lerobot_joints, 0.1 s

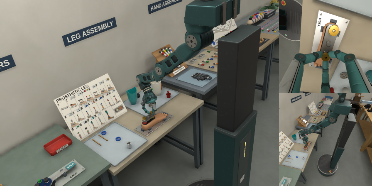R joints 5 43 23 7 -106 11, 493 -25 106, -1 0 -100, 96 -28 -1, 19, tips 0 -18 151, 16 9 151, -15 9 152. Torso joints 804. Base. Camera -581 993 1119, 65 -57 -50, -71 -69 -14
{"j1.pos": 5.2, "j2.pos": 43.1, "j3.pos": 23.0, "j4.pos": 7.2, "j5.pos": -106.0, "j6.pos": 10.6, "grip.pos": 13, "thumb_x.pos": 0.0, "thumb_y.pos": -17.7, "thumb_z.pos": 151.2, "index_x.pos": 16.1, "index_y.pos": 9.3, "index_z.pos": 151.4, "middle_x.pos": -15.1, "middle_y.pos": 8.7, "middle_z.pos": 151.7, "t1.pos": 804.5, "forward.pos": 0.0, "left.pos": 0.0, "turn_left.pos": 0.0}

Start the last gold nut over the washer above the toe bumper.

{"j1.pos": 9.2, "j2.pos": 35.5, "j3.pos": 38.6, "j4.pos": 22.5, "j5.pos": -107.5, "j6.pos": 34.9, "grip.pos": 3, "thumb_x.pos": 0.0, "thumb_y.pos": -9.5, "thumb_z.pos": 147.5, "index_x.pos": 6.2, "index_y.pos": 0.3, "index_z.pos": 146.6, "middle_x.pos": -7.1, "middle_y.pos": -0.3, "middle_z.pos": 146.7, "t1.pos": 804.4, "forward.pos": 0.1, "left.pos": 0.0, "turn_left.pos": 0.0}
